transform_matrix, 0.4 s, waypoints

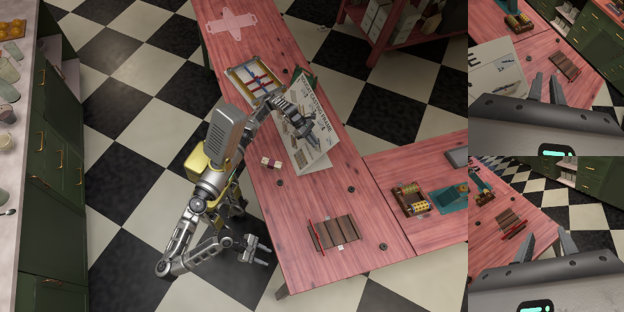R 434 -267 1216, 83 18 -53, 21 -98 0, 46. L 403 333 1260, 80 -18 -57, -14 -98 12, 15. Base. Camera 478 -531 2547, -27 41 -87, 87 49 -3
right matrix: 0.517 0.209 0.830 0.434 0.114 -0.978 0.175 -0.267 0.848 0.004 -0.529 1.216; gripper: 0.046
left matrix: 0.582 -0.138 0.801 0.403 0.019 -0.983 -0.183 0.333 0.813 0.122 -0.570 1.260; gripper: 0.015
base: 0.000 0.000 0.000

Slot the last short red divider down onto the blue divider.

right matrix: 0.517 0.209 0.830 0.434 0.114 -0.978 0.176 -0.267 0.849 0.004 -0.529 1.216
left matrix: 0.487 -0.375 0.789 0.471 -0.178 -0.927 -0.331 0.192 0.855 0.021 -0.518 1.222
